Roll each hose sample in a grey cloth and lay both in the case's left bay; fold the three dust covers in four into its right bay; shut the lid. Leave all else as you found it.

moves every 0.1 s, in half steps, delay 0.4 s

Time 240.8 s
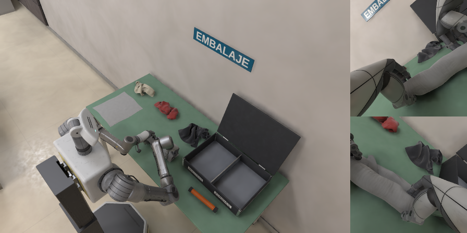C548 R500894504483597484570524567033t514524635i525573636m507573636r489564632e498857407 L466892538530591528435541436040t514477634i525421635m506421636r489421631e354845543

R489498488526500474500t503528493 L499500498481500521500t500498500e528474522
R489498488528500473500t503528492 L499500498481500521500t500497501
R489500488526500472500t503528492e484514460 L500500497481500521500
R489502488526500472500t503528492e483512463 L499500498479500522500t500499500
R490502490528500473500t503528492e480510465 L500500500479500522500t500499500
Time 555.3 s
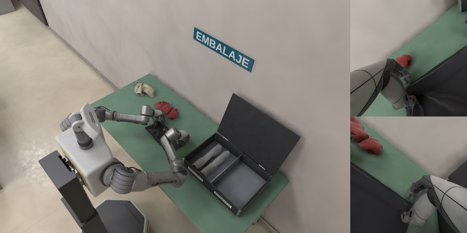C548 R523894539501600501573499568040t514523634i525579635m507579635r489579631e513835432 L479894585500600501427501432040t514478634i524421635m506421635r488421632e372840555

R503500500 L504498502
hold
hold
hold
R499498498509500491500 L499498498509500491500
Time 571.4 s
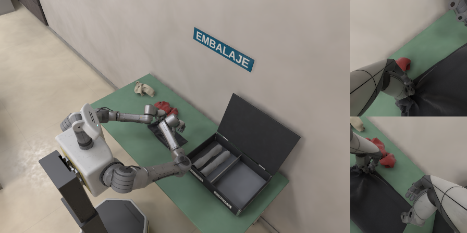C548 R513875545492599489560514579042t514522634i525580635m506579636r489580631e515824442 L485895586500600500426500432000t517458635i524445636m506444637r489449632e378840553

L490464490t504468486
L491464491t504468486
L494468492t504468486
Lt504468486
L498494497t504468486
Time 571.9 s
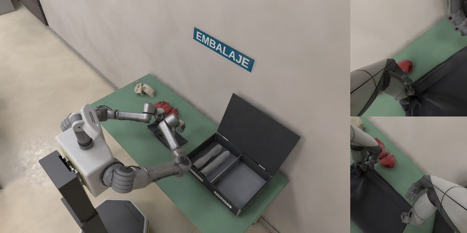C548 R513875545492599489560514579042t514522634i525580635m506579636r489580631e515824442 L483887585500600500426500432000t517458635i524445636m506444637r489449632e375838556

Lt504468486
Lt504468486
Lt504468486
R503498493 L494490492t504468486
R508496487500504500500 L483474483500498500500t504468486
R511494485500506500500 L472460478t504468486
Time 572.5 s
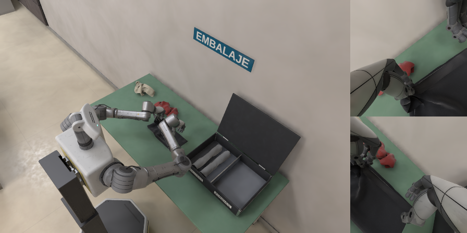C548 R513875545492599489560514579042t514522634i525580635m506579636r489580631e515824442 L482883584500600500427500432000t517458635i524445636m506444637r489449632e374837557

R513494484500506500500 L469456478t504468486
R513494484500506500500 L471456476t504468486
R513494484500506500500 L471458476498500501500t504468486
R513494484500506500500 L471458476t504468486e482482513
R515494482500506500500 L471456476t504468486
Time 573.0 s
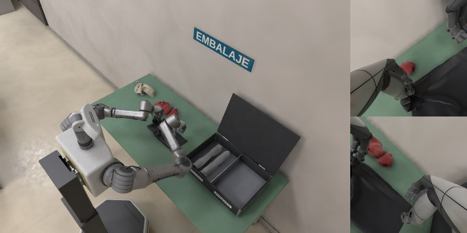C548 R515874543491599489562514577042t514522634i525580635m506579636r489580631e516824440 L477876580500600500427501432000t517458635i524445636m506444637r489449632e369836558

R515494482500504500500 L469454478t504468486
R513496484500504500500 L466452480t504468486
R513496484500506500500 L463448479t504468486
R512494482500506500500 L460446482t504468486
R512494482500506500500 L460446482t504468486
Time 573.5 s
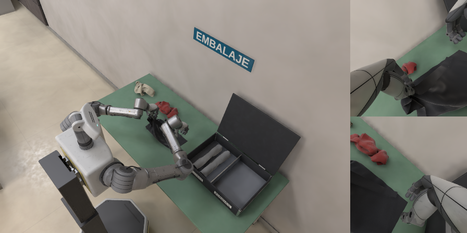C548 R519873539491599490566514574042t514522634i525580635m506579636r489580631e518825436 L469865574500600500427500431000t517458635i524445636m506444637r489449632e362832561

R515494482500506500500 L462446481t504468486
R513494484500506500500 L463446482t504468486
R513494484500506500500 L463446482t504468486
R511496487 L470458485t504468486
R506498491500502500500 L483478490t504468486
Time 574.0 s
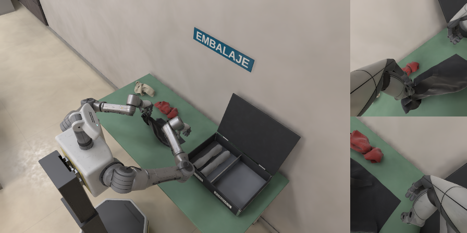C548 R523872535490599490570514570042t514522634i525580635m506579636r489580631e520825433 L458851569500600500427500431000t517458635i524445636m506444637r489449632e355827564

Lt504468486e501490504
R500498497 Lt504468486
Lt504468486
Lt504468486
Lt504468486
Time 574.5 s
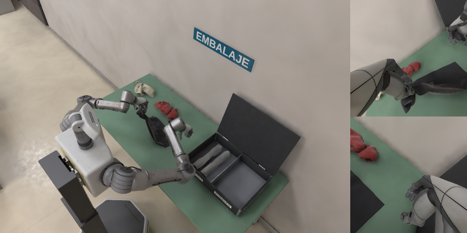C548 R525872532490599490572514567042t514522634i525580635m506579636r489580631e521825431 L452843567500600500427500432000t517458635i524445636m506444637r489449632e351822565

Lt504468486
Lt504468486
Lt504468486
Lt504468486
Lt504468486
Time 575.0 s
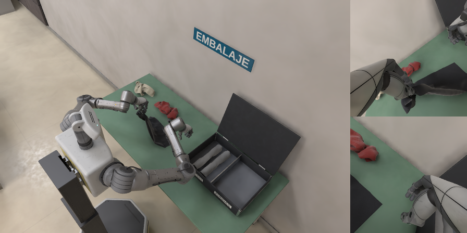C548 R525871533490599490572514567042t514522634i525580635m506579636r489580631e521825431 L452843567500600500427500432000t517458635i524445636m506444637r489449632e351822566

Lt504468486
Lt504468486
Lt504468486
Lt504468486
R494500499502502499500t500501500i500499500r500499500 Lt504468486
R475516506505506497500t500503500m500498499 Lt504468486
R453532513507510493500t500507499i500497500m500497499e474528516 Lt504468486
R444538518507510490500t500500501i500501500m500499499 Lt504468486
R442538519509512489500t500498500i500500501m500501500 Lt504468486
R441538517509512489500i500501500 Lt504468486
R444538515509510491500 Lt504468486
R461536510504506495500 Lt504468486
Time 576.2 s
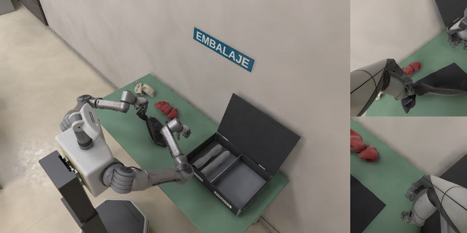C548 R519876535493600494576509564036t515526634i525578635m506577635r489579631e516830433 L452843567500600500427500432000t517458635i524445636m506444637r489449632e351822566

R476534507 Lt504468486
R486532508 Lt504468486
R486532505e485506510 Lt504468486
R490524503503500500500 Lt504468486
R497516500 Lt504468486
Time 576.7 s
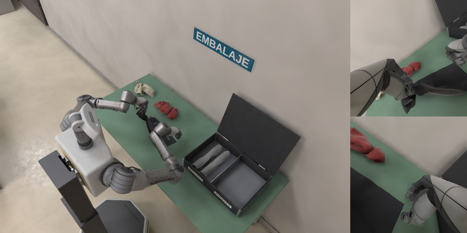C548 R506887540501600500582499557040t514523634i525579635m506579635r489579631e506839438 L452843567500600500427500432000t517458635i524445636m506444637r489449632e351822566

R500516497 Lt504468486
R499514496 Lt504468486
R499508496 Lt504468486
Lt504468486
Lt504468486
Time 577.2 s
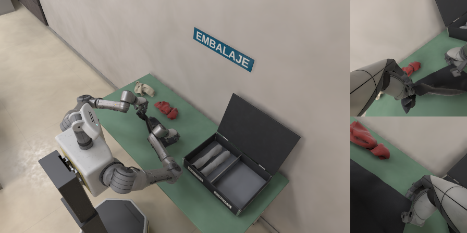C548 R503894542500600501582499557040t514523634i525579635m506579635r489579631e503841439 L452843567500600500427500432000t517458635i524445636m506444637r489449632e351822566

Lt504468486
Lt504468486
R500500497 Lt504468486
R500504497 Lt504468486
R500506497 Lt504468486
R499504498 Lt504468486
R499506498 Lt504468486
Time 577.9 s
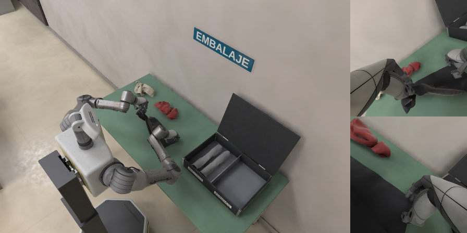C548 R503896541500600501582499557040t514523634i525579635m506579635r489579631e503841439 L452843567500600500427500432000t517458635i524445636m506444637r489449632e351822566

Rt500503500i500499500r500497500 Lt504468486
R500506497t500507499i500497500m500499500r500495500 Lt504468486
Rt501511499i500495500m500497500 Lt504468486
Rt501510499 Lt504468486
Rt500505500r500498500 Lt504468486
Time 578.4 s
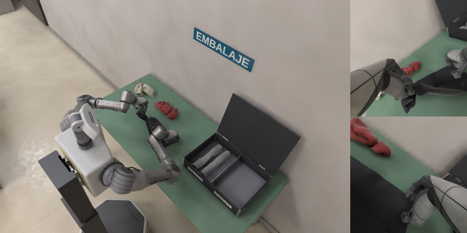C548 R503897541500600501582499557040t514523634i525579635m506579635r489579631e502841439 L452843567500600500427500432000t517458635i524445636m506444637r489449632e351822566

Rt499501500i500498500m500498500r500497500 Lt504468486
Rt499498500r500496500 Lt504468486
Lt504468486
Rt499501500i500497500m500498500 Lt504468486
Rt500511498i499493499m500496500 Lt504468486
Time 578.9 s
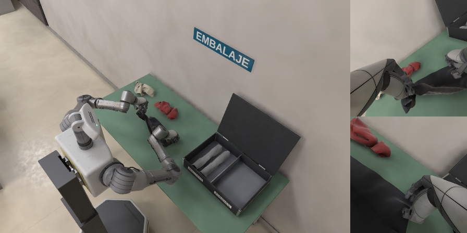C548 R503897542501600502582499557026t516533633i525574635m506575635r489573631e502841439 L452843567500600500427500432000t517458635i524445636m506444637r489449632e351822566

Rt501520494i499487497m500493499 Lt504468486
R499506496t502522492i499487496m500492498r500498500 Lt504468486
Rt501517494i499489497m500493499r500496500 Lt504468486
Rt499510497m500495499r500496500 Lt504468486
R498504497t499509497i499492498r500497500 Lt504468486
